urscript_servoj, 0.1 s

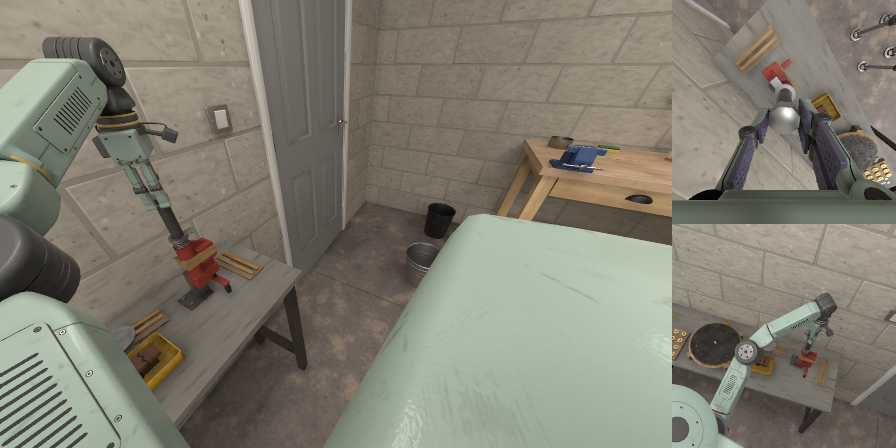R joints -9 118 82 46 74 114 74, 806 -184 365, 1 0 -100, -89 46 -1, 36. Torso joints 603. Base. Camera 209 -70 609, 49 -65 -58, -80 -61 0
servoj([-0.1517, 2.0591, 1.4367, 0.8056, 1.2868, 1.9847, 1.2980])
rq_move(178)
set_torso([0.603])
set_base([0.000, 0.000, 0.0000])

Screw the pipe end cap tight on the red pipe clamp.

servoj([-0.1461, 2.0595, 1.4405, 0.7979, 1.2889, 1.9931, 1.3102])
rq_move(144)
set_base([0.000, 0.000, 0.0001])
